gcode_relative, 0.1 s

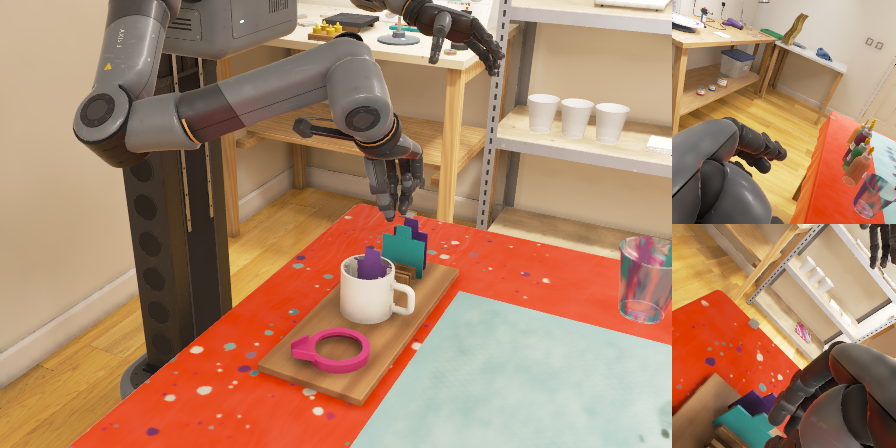R 497 -254 140, 13 3 -99, -1 100 3, 8, tips 16 34 123, 25 59 125, 6 59 125, -13 40 66. L 482 107 282, 47 -69 -56, -81 -58 4, 96, tips 17 13 122, 29 -106 123, 6 -107 125, -18 -107 121. Base. Camera 853 -1152 587, -40 80 -44, 89 45 1

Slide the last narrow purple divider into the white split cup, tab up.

T1 G91 G1 X1.0 Y12.9 Z-1.3 A-0.3 B0.0 C-0.5 S8.1
